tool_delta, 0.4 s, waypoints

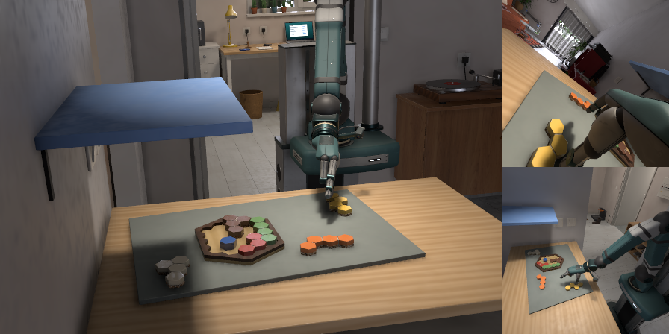R 162 469 1208, -6 95 -32, -17 -33 -93, 63, tips 15 -6 125, 15 101 125, 7 43 74. Base. Camera 531, -1 31 95, 100 4 0

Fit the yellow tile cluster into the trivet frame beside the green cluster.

R507485498513512517490t500508500i500493500m499500500
